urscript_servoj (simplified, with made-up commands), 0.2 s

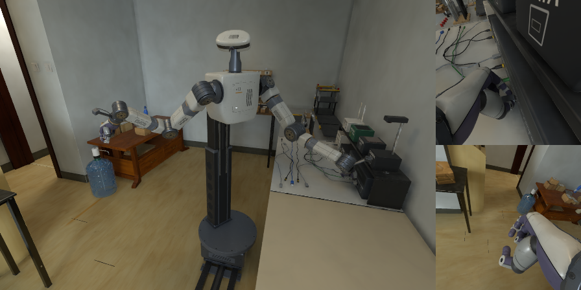R joints -44 15 103 109 8 -105 87, -193 -693 287, 5 -33 -94, -99 -13 0, 11, tips 17 28 106, 17 66 108, 7 43 74, -10 40 66, -21 39 59. L joints 39 7 -9 40 -34 -87 144, 626 416 42, 37 30 -88, 63 -78 0, 2, tips 11 -36 123, 15 -60 125, 7 -45 62, -10 -43 56, -22 -42 51. Torso joints 831. Base. Camera 1029 -828 719, -75 54 -39, 59 81 -1
right: servoj([-0.7661, 0.2631, 1.8041, 1.9016, 0.1415, -1.8405, 1.5171])
right: rq_move(225)
right: set_thumb([0.017, 0.028, 0.106])
right: set_index([0.017, 0.066, 0.108])
right: set_middle([0.007, 0.043, 0.074])
right: set_ring([-0.010, 0.040, 0.066])
right: set_little([-0.021, 0.039, 0.059])
left: servoj([0.6880, 0.1266, -0.1494, 0.7048, -0.5934, -1.5189, 2.5163])
left: rq_move(250)
left: set_thumb([0.011, -0.036, 0.123])
left: set_index([0.015, -0.060, 0.125])
left: set_middle([0.007, -0.045, 0.062])
left: set_ring([-0.010, -0.043, 0.056])
left: set_little([-0.022, -0.042, 0.051])
set_torso([0.831])
set_base([0.000, 0.000, 0.0000])

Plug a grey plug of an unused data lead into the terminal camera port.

right: servoj([-0.7652, 0.2634, 1.8007, 1.9099, 0.1384, -1.8474, 1.5201])
right: rq_move(224)
right: set_index([0.018, 0.066, 0.108])
right: set_ring([-0.010, 0.041, 0.066])
left: servoj([0.7127, 0.1246, -0.1515, 0.6566, -0.5948, -1.4891, 2.5288])
left: rq_move(255)
left: set_thumb([0.020, -0.070, 0.105])
left: set_index([0.024, -0.023, 0.104])
left: set_little([-0.021, -0.042, 0.051])
